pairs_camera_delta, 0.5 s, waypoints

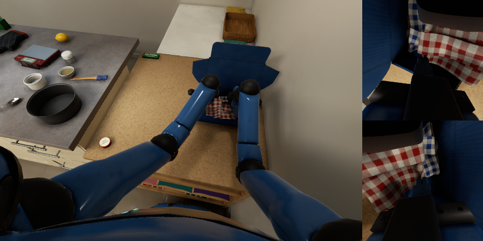R 266 -97 853, -1 12 99, 18 -98 12, 2. L 152 -116 865, 15 15 98, -18 98 -12, 2. Base. Head 7 56. Camera 753, 0 -56 -83

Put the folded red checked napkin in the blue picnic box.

R: position x=+6 y=-16 z=+42 rotation rx=+3.3 ry=+1.3 rz=-0.1 grip=-2 | L: position x=+7 y=-16 z=+42 rotation rx=+4.6 ry=+0.5 rz=-0.4 grip=-2 | base forward=+0 left=+0 turn_left=+0.0
